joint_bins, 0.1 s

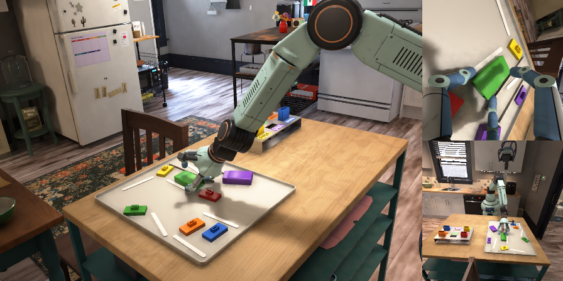R joints -20 50 91 58 -19 16, 681 182 37, 70 -2 -71, 34 -87 36, 70, tips 0 -43 147, 37 22 146, -37 22 147. Torso joints 306. Base. Camera -38 828 574, 64 -65 -40, -73 -68 -6

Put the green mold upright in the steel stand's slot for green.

128 128 128 128 128 128 126 128 128 128 128 128 128 128 128 128 128 128 128 128
